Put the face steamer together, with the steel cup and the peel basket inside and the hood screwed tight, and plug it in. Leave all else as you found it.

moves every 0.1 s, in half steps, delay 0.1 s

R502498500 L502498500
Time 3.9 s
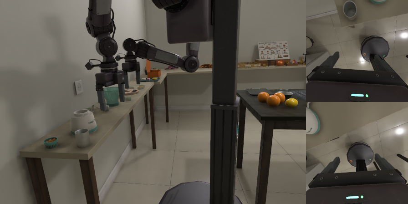C515 R468547521500600500545500589110e551523541 L457549435500600500545500589110e475430382

B502497502
B506488506
R504500503 B512476512
B518465518
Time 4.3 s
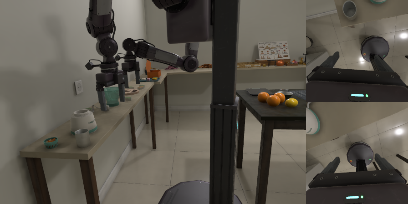C515 R467547523500600501544499590110e550523544 L457549436500600500544499590110e476430384

B523456523
R502500509 B526450526
B528446528
B529446529
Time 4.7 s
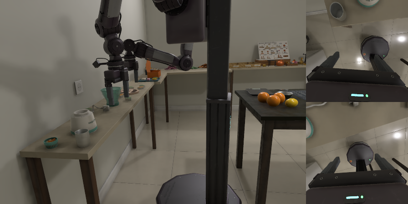C515 R464548541500600500537500593110e546523564 L460549453500600500537500593110e482431400

B528449528
L503500497 B525453525
B521459522
B516469517
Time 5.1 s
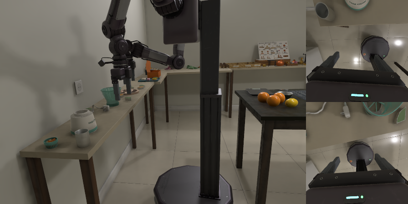C515 R459548558500600500529500596110e538523589 L462549471500600500529500596110e489430420

B511480511
B505491505
hold
hold
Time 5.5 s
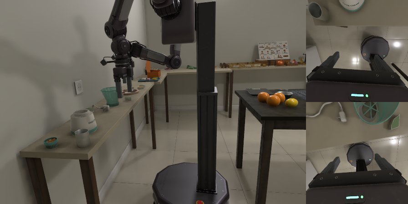C515 R457547564500600500526500597110e534523600 L463549477500600500526500596110e491429429

hold
hold
hold
hold
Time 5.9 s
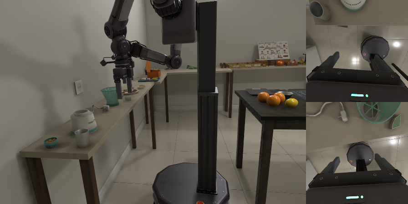C515 R457547563500600500526500597110e534523599 L463549476500600500526500596110e491430428

hold
hold
L489504489497494507470
L470510477493486517500
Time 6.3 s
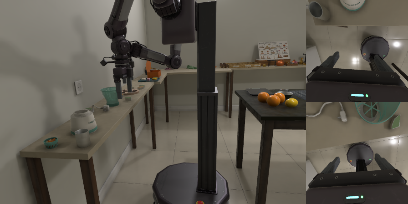C515 R457547563500600500526500596110e534523599 L462549476500600500526500597110e491430429

L447518460492474527500
L425524445491464533500
L416528435493458528500
L415530432498458521500
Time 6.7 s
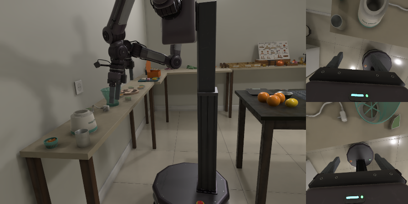C515 R457547564500600500526500596110e534523599 L449554466481598491503509600081e492432428

L415530432501458520500
L415530432503458520500
L418528435503458519500
L425524440503462519500
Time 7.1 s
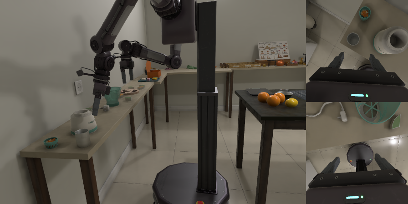C515 R457547563500600500526500596110e534523599 L429562450471594485469506595080e493443426

L447518455502474516500
L466510472501484513500
L485502490502492507500
L498498499
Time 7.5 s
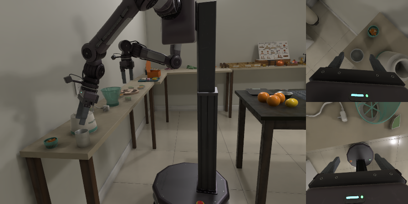C515 R457547563500600500526500596110e534523599 L418566441465592481452500588080e494453425

hold
hold
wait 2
L504496501
L505494504
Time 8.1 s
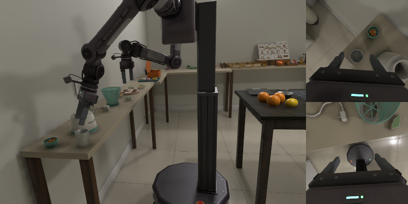C515 R457547563500600500526500596110e534523599 L418566441464591481452500588080e494454425

L505496504
hold
hold
L502510501
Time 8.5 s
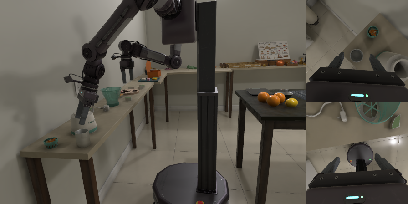C515 R457547563500600500526500596110e534523599 L418565442464591481452500588080e494453425

L502526501
L502540501
L501548503
L501542503
